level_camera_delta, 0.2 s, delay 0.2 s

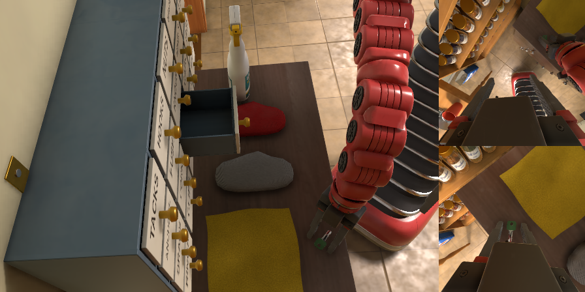R 148 816 263, -23 94 -26, -75 0 67, 40. L 323 610 217, 0 100 0, -72 0 69, 80. Camera 834, -8 84 53, 100 9 0

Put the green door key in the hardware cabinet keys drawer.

R501511500500500500500 L500500500500500500500
